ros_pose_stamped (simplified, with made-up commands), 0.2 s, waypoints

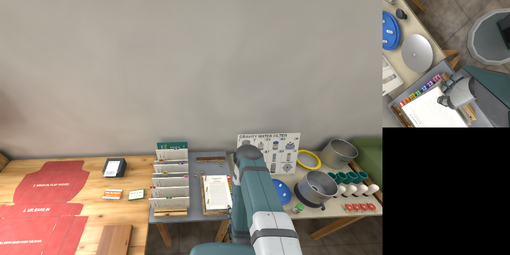R 390 31 78, 94 26 -23, -18 -22 -96, 12, tips 15 33 125, 21 61 126, 4 60 125. Base. Camera 21 185 1028, 71 11 -70, 15 -99 0
pose: {position: {x: 0.3904, y: 0.0312, z: 0.0775}, orientation: {x: -0.661, y: 0.423, z: -0.416, w: 0.460}}
gripper: {position: 0.0124}
thumb: {thumb_x: 0.0145, thumb_y: 0.0331, thumb_z: 0.1248}
index: {index_x: 0.0206, index_y: 0.0613, index_z: 0.1260}
middle: {middle_x: 0.0043, middle_y: 0.0595, middle_z: 0.1252}
base: {forward: 0.0000, left: 0.0000, turn_left: 0.000}

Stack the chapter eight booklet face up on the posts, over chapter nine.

pose: {position: {x: 0.3673, y: 0.0265, z: 0.0805}, orientation: {x: -0.660, y: 0.428, z: -0.416, w: 0.456}}
gripper: {position: 0.0143}
thumb: {thumb_x: 0.0146, thumb_y: 0.0328, thumb_z: 0.1248}
index: {index_x: 0.0209, index_y: 0.0619, index_z: 0.1259}
middle: {middle_x: 0.0043, middle_y: 0.0623, middle_z: 0.1258}
